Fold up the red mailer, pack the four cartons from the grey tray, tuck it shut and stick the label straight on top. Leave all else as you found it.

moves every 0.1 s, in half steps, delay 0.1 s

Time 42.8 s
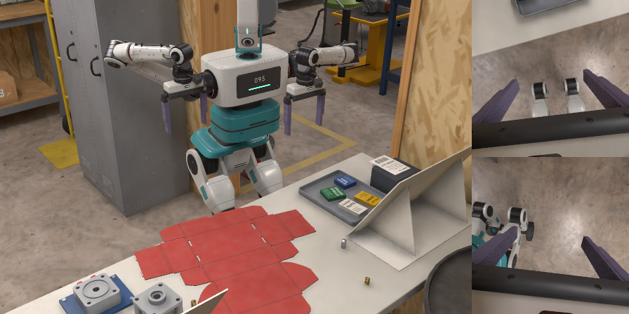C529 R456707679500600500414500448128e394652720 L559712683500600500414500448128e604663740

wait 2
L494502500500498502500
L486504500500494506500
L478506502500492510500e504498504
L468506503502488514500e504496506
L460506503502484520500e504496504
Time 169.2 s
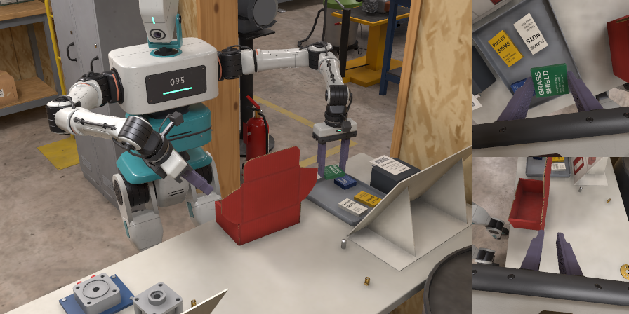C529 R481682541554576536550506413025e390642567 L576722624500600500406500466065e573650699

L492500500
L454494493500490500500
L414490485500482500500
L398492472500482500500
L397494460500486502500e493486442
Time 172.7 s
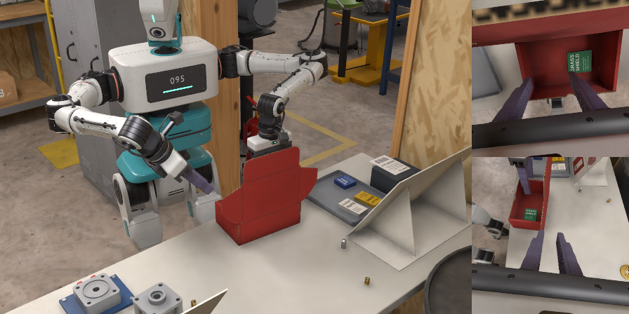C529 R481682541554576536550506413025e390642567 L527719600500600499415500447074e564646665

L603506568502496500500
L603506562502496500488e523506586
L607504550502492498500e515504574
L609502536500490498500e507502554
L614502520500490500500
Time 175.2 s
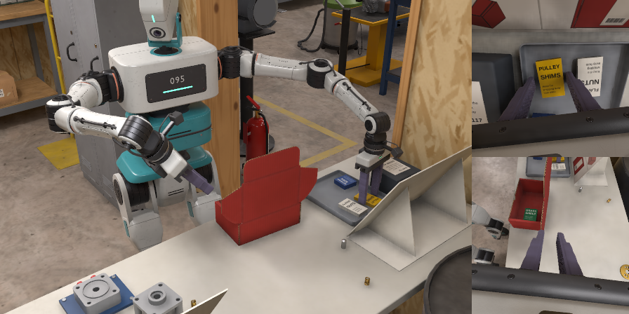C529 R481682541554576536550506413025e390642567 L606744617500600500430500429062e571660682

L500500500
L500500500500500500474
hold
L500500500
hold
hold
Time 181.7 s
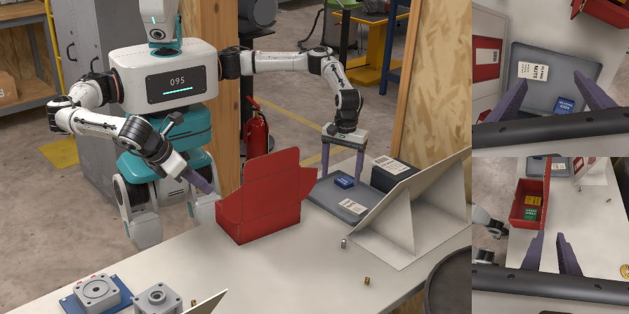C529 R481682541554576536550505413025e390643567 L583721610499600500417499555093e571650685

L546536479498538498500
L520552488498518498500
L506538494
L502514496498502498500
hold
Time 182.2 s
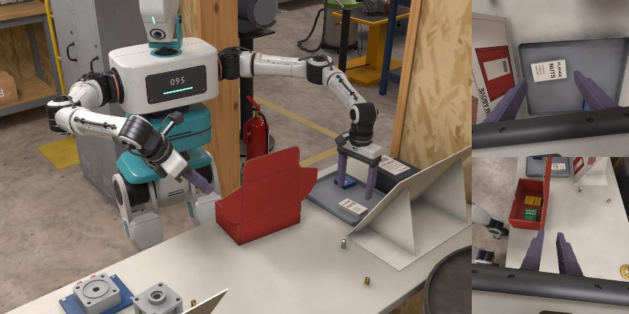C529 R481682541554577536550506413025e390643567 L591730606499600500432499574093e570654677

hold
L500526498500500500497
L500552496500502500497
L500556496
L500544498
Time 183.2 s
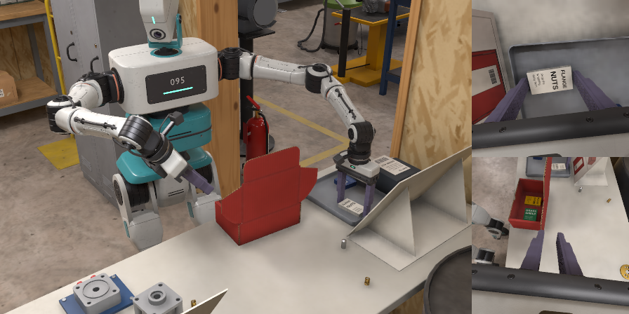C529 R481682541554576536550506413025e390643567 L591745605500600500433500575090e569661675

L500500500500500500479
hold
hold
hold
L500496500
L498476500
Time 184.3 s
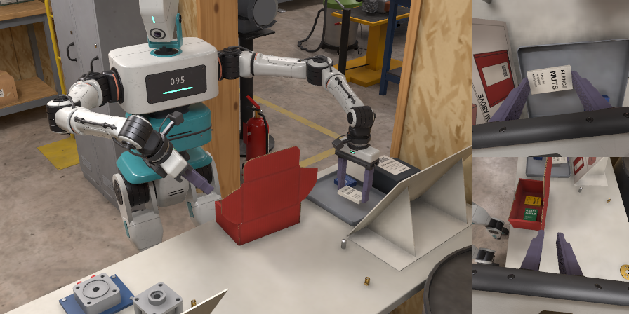C529 R481682541554576536550506413025e390642567 L590730605500600500433500575081e570655677

L490458498
L496486500
hold
hold
L456498523500506500500
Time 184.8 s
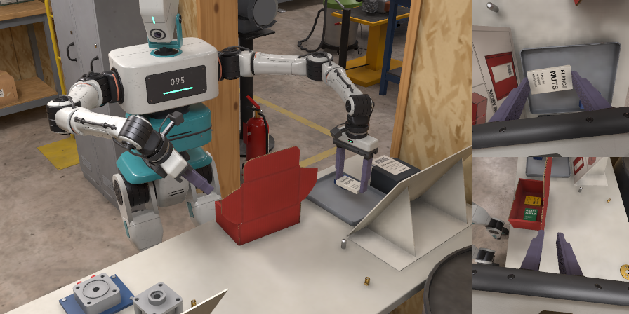C529 R481682541554576536550506413025e390643567 L588723605500600500433500575081e570652678

L411496547500512500500
L397492554500514500500e513492562
L395492546502514502500e507492542
L398496526502512502500e502492516
L400498506502510502500
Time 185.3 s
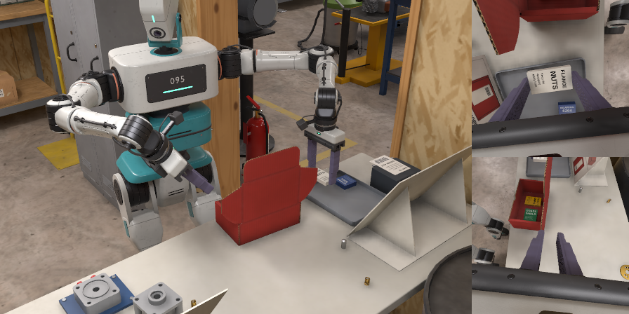C529 R481682541554576536550506413025e390642567 L564721615501600499442501581081e572651690

L398498482502508502500
L399498462
L401502448500504502500
L403502436e469492412
L403502434500504500500e459492405
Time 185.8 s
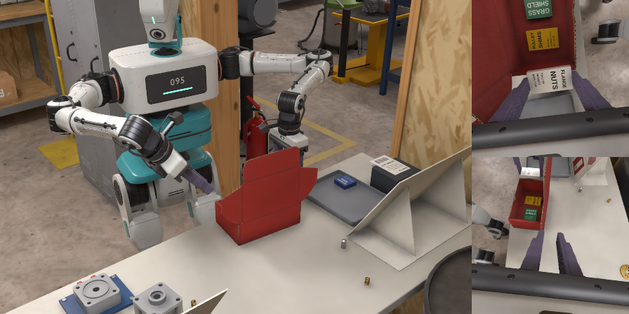C529 R481682541554577536550506413025e390643567 L536721607500600500447500585081e569650677

L403500434e451494407
L405502434498502502500e447498415
L411506439498502502500
L431526455
L456550469498502500500
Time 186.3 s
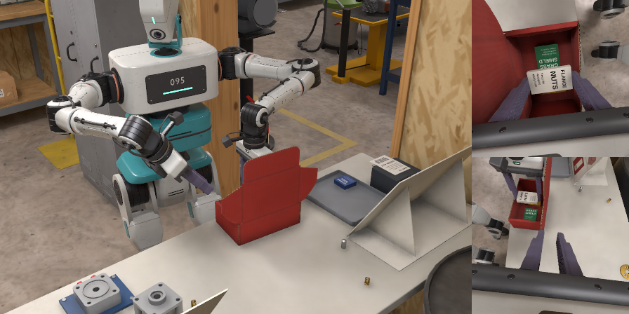C529 R481682541554577536550506413025e390643567 L510723589500600501449499586081e555649651

L480568486
L496574496
L502562500e500526500
L500546500498500500510
L500524500500500500508
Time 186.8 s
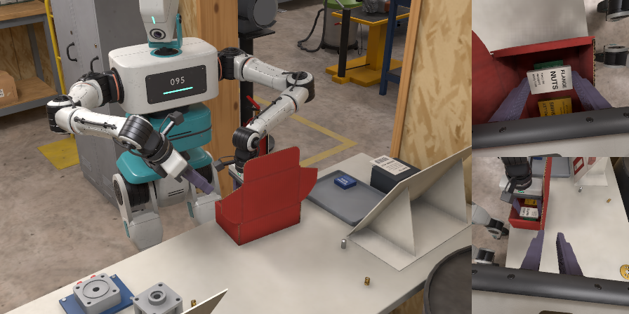C529 R481682541554577536550506413025e390642567 L506740586500600500449500586081e550657645

hold
hold
L500492500
L500452500
L502412500
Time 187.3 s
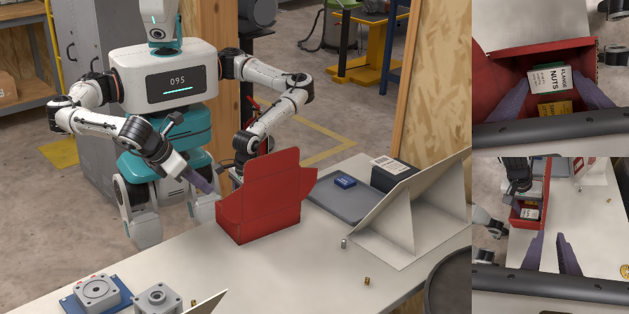C529 R481682541554576536550506413025e390642567 L506740586500600501449500586089e550658645

L506402506
L518414512e516452522
L544446529
L569476547
L587496559
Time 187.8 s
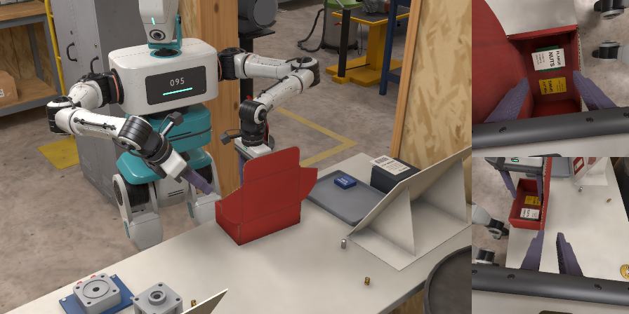C529 R481682541554576536550506413025e390643567 L513719591500600500449500586089e555648651

L593504563e555502587
L593506563e547500589
L593504563
L595504564502498500500
L595504564500498500479
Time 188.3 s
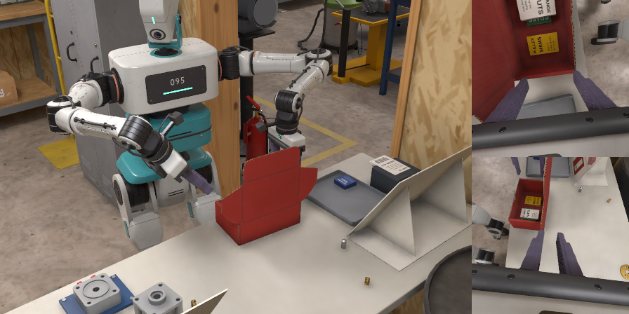C529 R481682541554576536550506413025e390643567 L539720609500600500449500586089e569648675

L595504564
L595504564502498498500e511506578
L595504562e505500572
L597502560
L597500562500498500500
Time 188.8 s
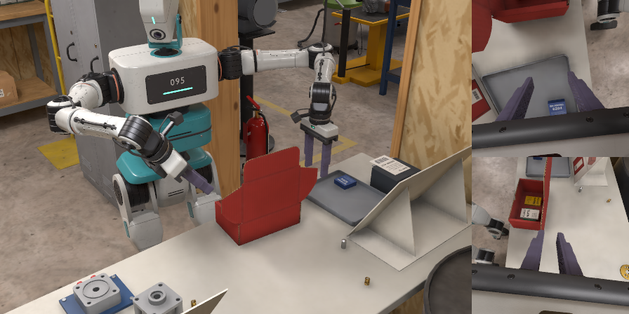C529 R481682541554576536550506413025e390643567 L566721626500600500448500585068e573651699

L595500560
L591504557500498498500
L583514551502498498500
L555536533502498498500
L526554514
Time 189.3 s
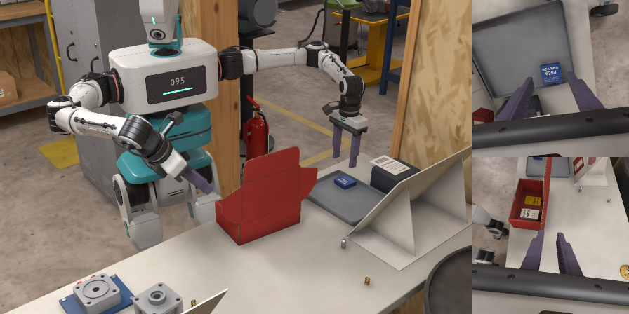C529 R481682541554576536550505413025e390643567 L590723642499600500446500584068e572654714

L508538504
hold
L498500500
hold
L500506500e500490498
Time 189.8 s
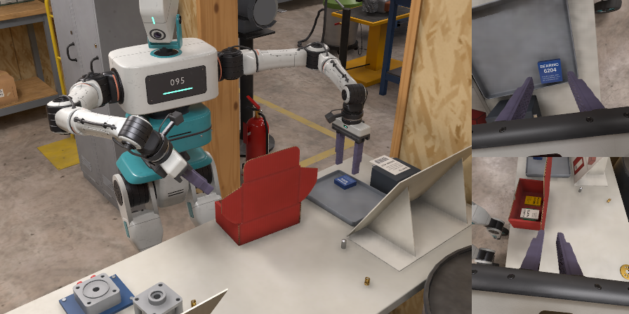C529 R481682541554576536550506413025e390643567 L592730643500600500446500584068e572655715

L500528500500498500500
L498550500
L498554502
L498542500
L500534500
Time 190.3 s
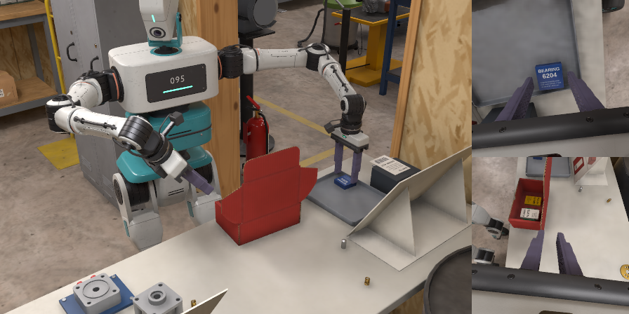C529 R481682541554577536550506413025e390642567 L592740643500600501446500584068e572656714

L500530500
L500518500
hold
L500500500
L500500500500500500473
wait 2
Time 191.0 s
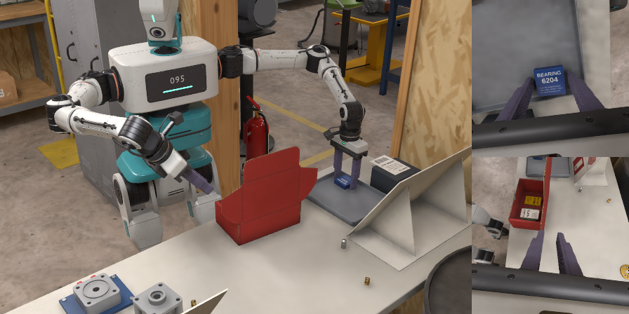C529 R481682541554576536550506413025e390642567 L592745643500600500446500584068e572657713

hold
hold
hold
L500496500
L498476500
L498452500
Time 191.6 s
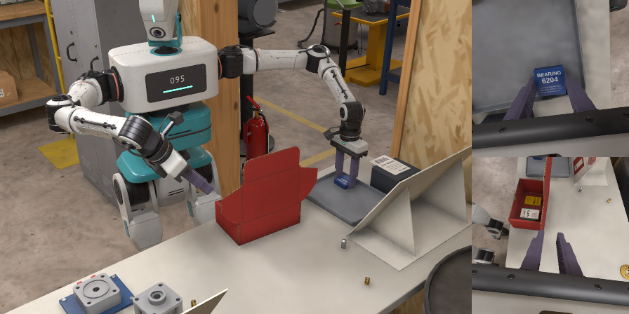C529 R481682541554576536550506413025e390642567 L592745643500600500446500584053e572657713

L496438496
L490434494
L486430490
L486432490
L490458494
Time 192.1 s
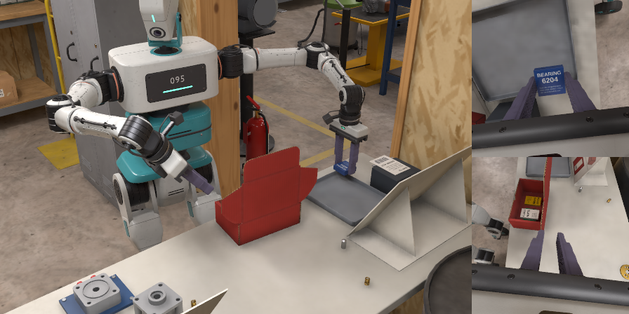C529 R481682541554576536550506413025e390642567 L590728642500600500446500584053e572654715

L496486498
hold
hold
L460498473
L419494449500502500500e505492460
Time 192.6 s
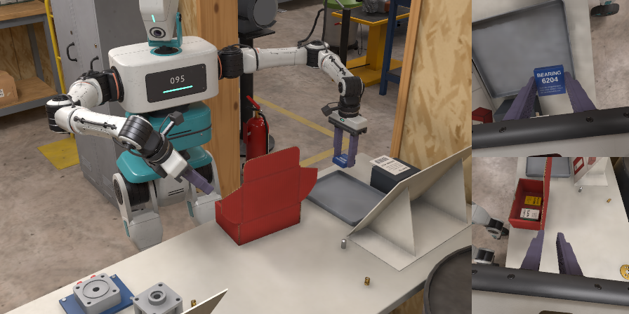C529 R481682541554576536550506413025e390642567 L589723641500600500446500584053e572653714

L403492440500504500500e505486448
L403492438
L405496438500502502500
L407498439
L407498439500502500500
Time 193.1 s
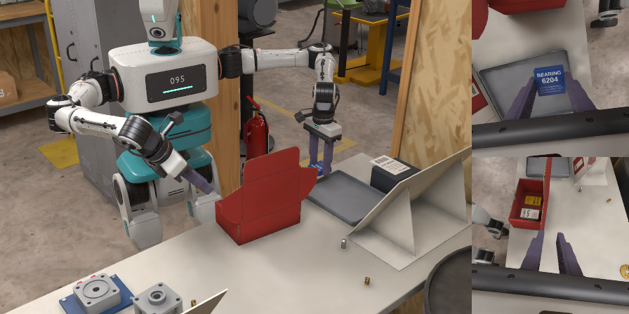C529 R481682541554577536550506413025e390642567 L564721625500600501447500585053e573651699

L407498437498502500500e487490418
L409500435e481488416
L411500435500502502500
L413502437
L419508443498502500500
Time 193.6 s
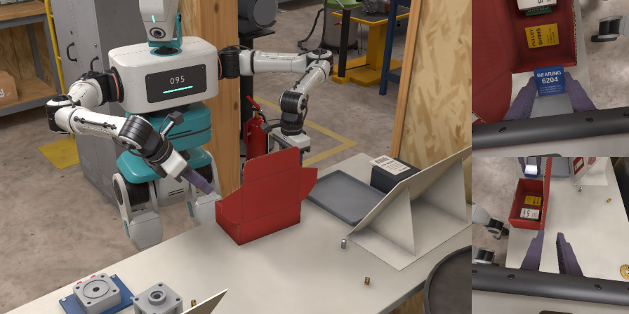C529 R481682541554577536550506413025e390642567 L538721607500600501449499586053e569650675

L441532457
L464554473
L484568488e492528482
L496570496e496528494
L500558500e498524498
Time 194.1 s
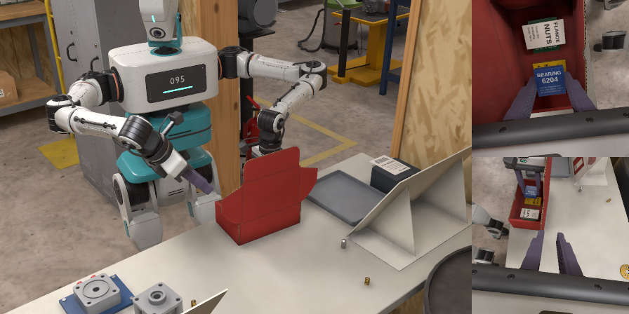C529 R481682541554577536550506413025e390642567 L524732597500600500449500586053e562655660

L502542502500500500510
L502522500500500500508
hold
hold
L500492502
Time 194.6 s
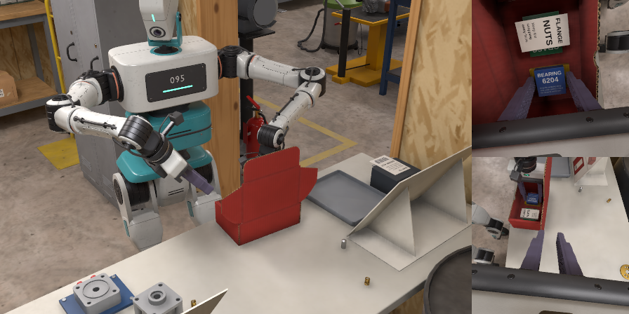C529 R481682541554576536550506413025e390642567 L524742597500600500449500586063e562659660

L500454500
R500506500 L498414502500500502469
R504534502 L490412510498500504500
R510564504498500498500 L478432524496500508500
R512578504498498498500 L461462539492500516500e523484546
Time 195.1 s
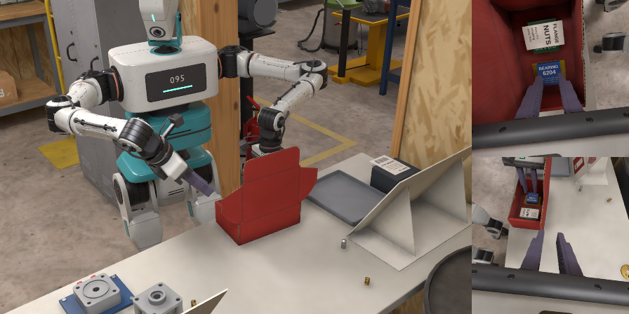C529 R481686541554577536550505413025e390643567 L523728598499600499449500586030e563653662

R512578502 L447486553488500522500
R512578504496500500500e500528498 L451506549490500520500
R512572504496500498500 L465520535494500516500
R506544502 L482516518
R502514498
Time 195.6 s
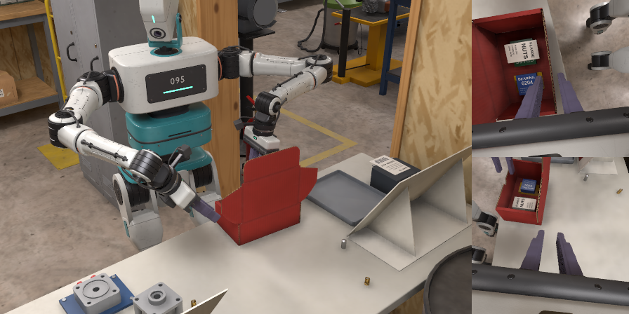C529 R485707543554577534551503414025e389653566 L512724609483598490449500586030e569654675

hold
hold
R516508510 L500522498
R534518519 L502540498
R542524523 L502546498
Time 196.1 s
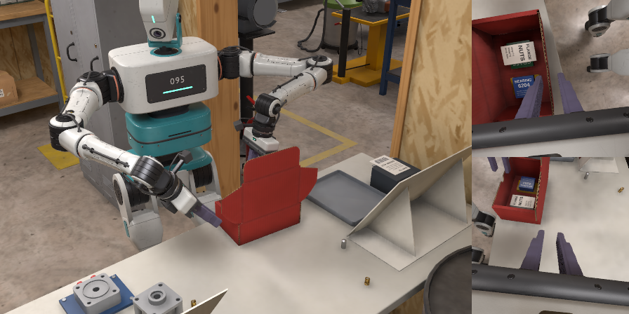C529 R486710543555576534551502414025e390655566 L511727610482598490449500586030e569655676

R538522521 L502544498
R522512512 L500526500498502500500
hold
L500500500500500500500
L500500500500500500470
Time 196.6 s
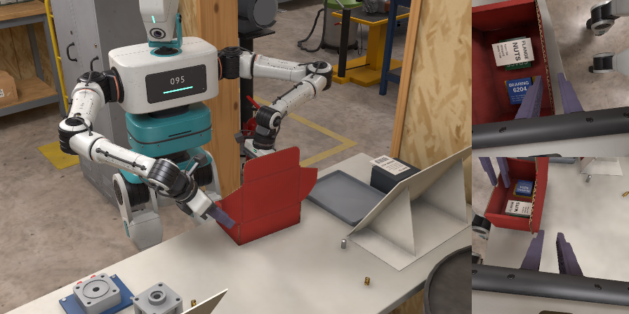C529 R494714547555576534551503414025e395657566 L511735609482598489450500587030e569659676

hold
hold
hold
hold
hold
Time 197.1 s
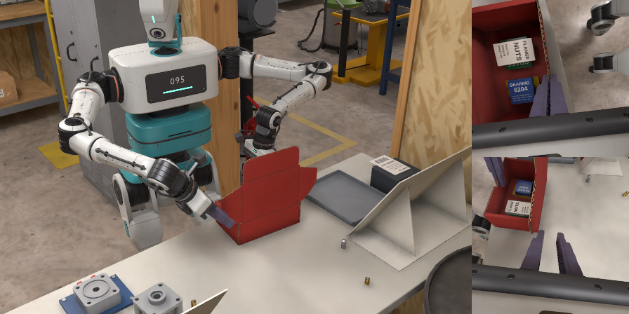C529 R494714547555576534551503414025e395657566 L512735609482598489450500587003e569659676

R498500502500500500525 L500502500
R492500520 L500506500
R487500538e460486499 L500512500
R493500544
R505500546500500500500
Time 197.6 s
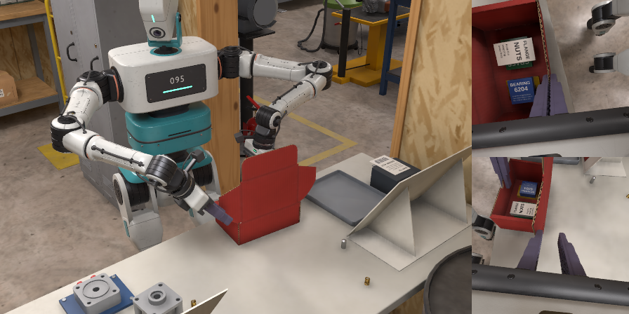C529 R492714553555577534550502414042e390656566 L512735609482598489450501586002e569659676

R515500548
R525498546
R535498541
R541498533502500500487
R546500525
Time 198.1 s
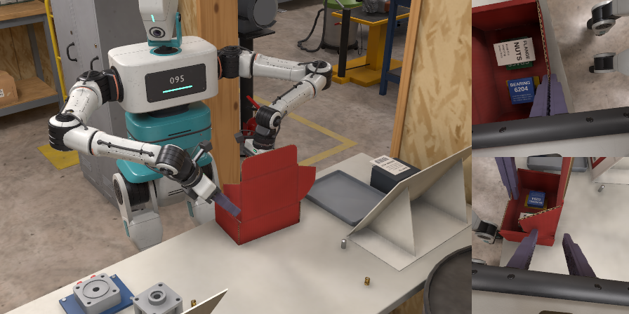C529 R497713565554577534551502414050e389654566 L512735609482598489450500586002e569659676

R548502519500500500462e540498503
R546502507e544498503
R542500501e542502505
R528500498502500498488e524504504
hold
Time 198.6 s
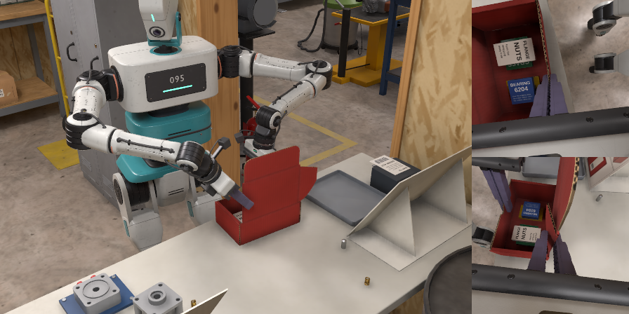C529 R508713567554577534551502414007e400654567 L512735609482598489449501586002e569659676

R506502500
R506506500
R506510500
hold
R506512500
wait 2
L500508504502500500523
L500496506502498500500
L502460506
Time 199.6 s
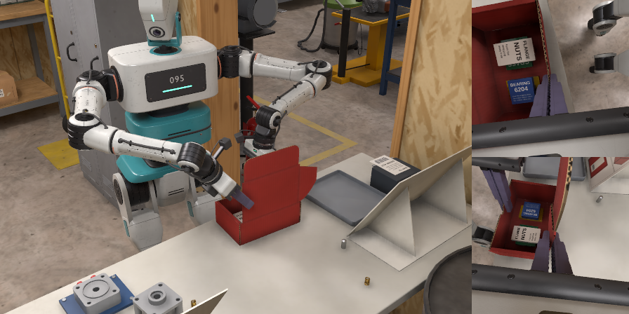C529 R508713567554577535552502415006e401654567 L512735609483598489449501586002e569659676

L508422504500500502500
L534422503496500506500
L564444505494500512500
L588460507492500518500
L600468510490500520500
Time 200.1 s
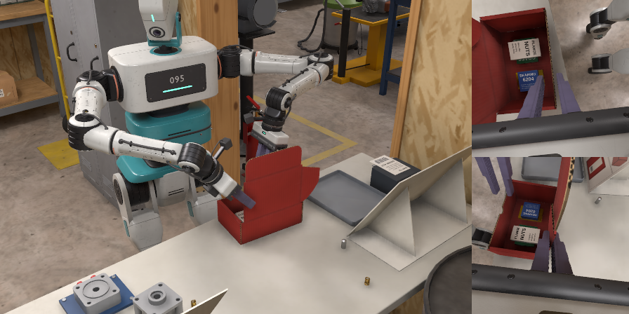C529 R509713568555576535551502414005e401655567 L519720611478596486448500586025e572654685

L604472510488500520500
L604472508488500520500e503500560
L600474502490500520500e499498536
L592478489490500518500e500502510
L583486467490500516500e500506476
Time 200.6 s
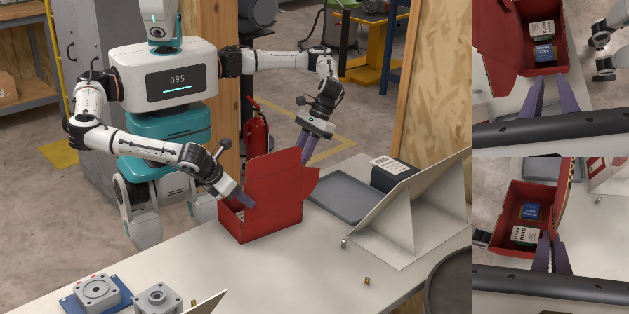C529 R509713568555576535551502414005e401655567 L547711613459588476448500586025e573655704

L573492447492500516500e499510446
L565498431492500514500e497508420
L555504427492500512500
L521512430494498506500
L485524442498498504515
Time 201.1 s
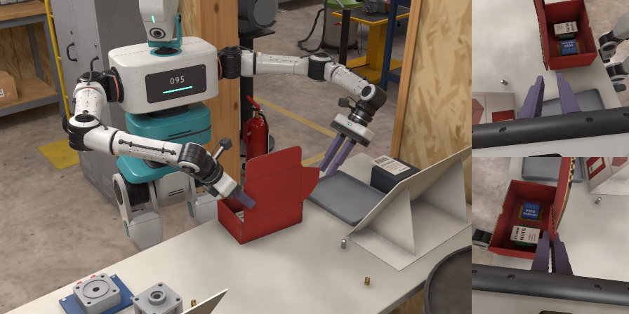C529 R509713568555576535551502414005e401655567 L567709599446578469449499586025e572658688

L464524471
L456518497498500498525
L446518511
L442520513
L448506513500498500500
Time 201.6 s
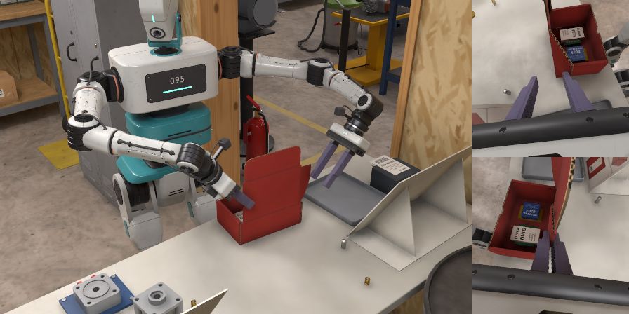C529 R509713567555576535551502414005e401655567 L559713593445577467449500586050e572660686

L446502507
L448502495e500496506
L452500485502502502487e498492490
L454500475
L459500467500500500462
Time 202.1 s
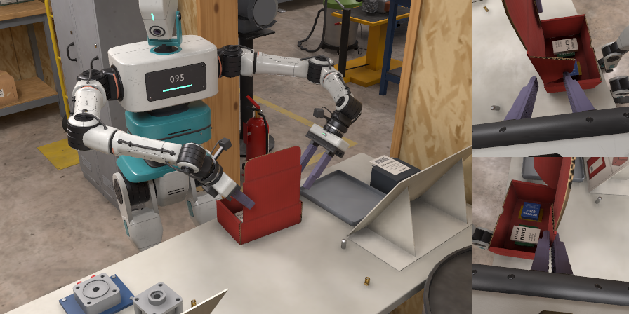C529 R509713567555576535551502414005e401655567 L545714594445577467448499586050e572660690

L465500463
L467500461500502502482
L482502474
hold
R510510504500506502500 L486502490
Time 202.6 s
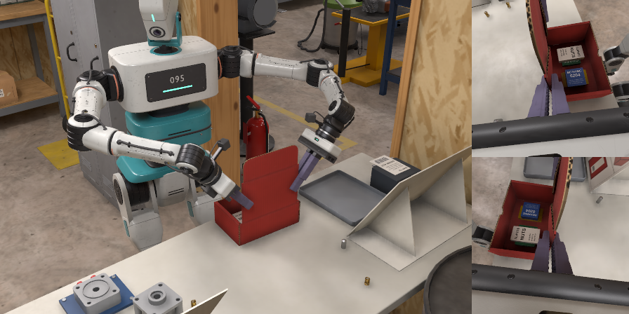C529 R508713567554576536553502415006e401655567 L539714586445577468448499586006e571660683

hold
hold
L490502508498498502540
L498498526498496502524
L515484538
L537464539
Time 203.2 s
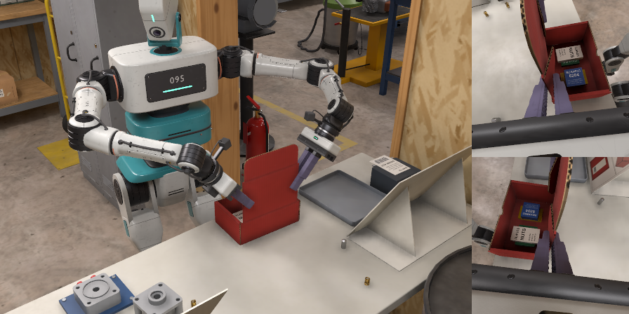C529 R509713568554576536553502415006e401655567 L539713589445577467448500585023e572660686

L551444535500500500500
L552434525504500496485e504468512
L546428501510500486500e496456476
L536430473514500476500e489448434
L527434452521500468500
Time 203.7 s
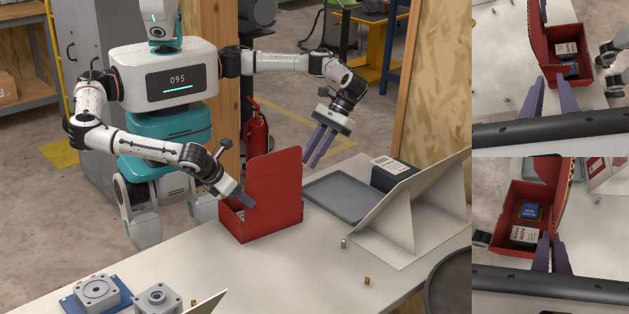C529 R510714568555576535551502414005e401655567 L552696594451582470447500585025e572653690

L521440446523500464500
L503452450519500466500
L485466456516500470500
L467480461514500476500
L453492465510500480500
